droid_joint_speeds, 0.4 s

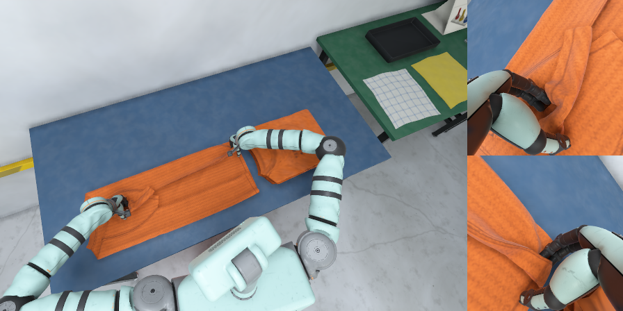R joints 109 58 -102 99 96 -62 79, 577 -144 828, -25 -3 -97, 96 13 -25, 44, tips 13 11 105, 18 68 105, 3 67 105. L joints 76 104 -76 126 98 -61 61, 432 347 834, -31 -4 -95, -95 5 31, 44, tips 12 -11 105, 18 -68 106, 3 -68 106. Torso joints 153. Base. Camera 148 52 1821, 37 -17 -91, -28 -96 6

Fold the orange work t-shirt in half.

[0.06, 0.06, -0.09, 0.15, 0.02, 0.02, 0.07, 0.46, 0.000, 0.000, 0.000, 0.000, 0.000, 0.000, 0.000, 0.000, 0.000, -0.03, 0.10, -0.01, 0.13, 0.11, -0.01, -0.09, 0.45, 0.000, 0.000, 0.000, 0.000, 0.000, 0.000, 0.000, 0.000, 0.000, 0.002, 0.000, 0.000, 0.000]
